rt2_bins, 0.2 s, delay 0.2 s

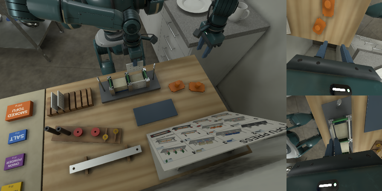R 364 34 152, 0 0 -100, 100 0 0, 4. L 410 350 181, 0 1 -100, -100 0 0, 42. Base. Camera 794 -44 669, -44 12 -89, 28 96 -1

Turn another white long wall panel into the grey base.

0 128 128 127 128 128 128 255 128 128 128 128 128 128 157 128 128 128
